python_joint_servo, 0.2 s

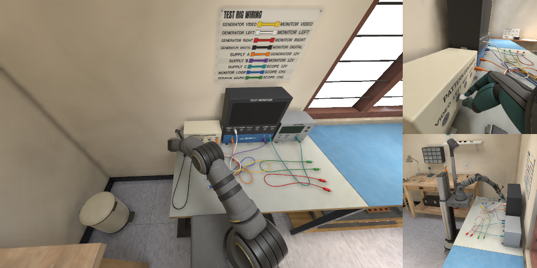R joints -29 61 7 69 110 -66 0, 614 162 56, 68 -3 -73, -4 -100 0, 0, tips 10 32 104, 13 49 106, 6 37 53. Torso joints 563. Base. Head -3 45. Camera 19 154 718, 71 -4 -71, -5 -100 0
arm.servo_j([-0.501, 1.073, 0.116, 1.209, 1.915, -1.146, 0.003])
arm.gripper.move(0.000)
arm.move_thumb(0.010, 0.032, 0.104)
arm.move_index(0.013, 0.049, 0.106)
arm.move_middle(0.006, 0.037, 0.053)
torso.move(0.563)
base.move(0.000, 0.000, 0.000)
head.move(-0.053, 0.784)

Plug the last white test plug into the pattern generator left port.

arm.servo_j([-0.496, 1.100, 0.118, 1.159, 1.915, -1.144, -0.022])
arm.move_thumb(0.018, 0.067, 0.082)
arm.move_index(0.023, 0.011, 0.080)
arm.move_middle(0.006, 0.037, 0.054)
head.move(-0.055, 0.784)
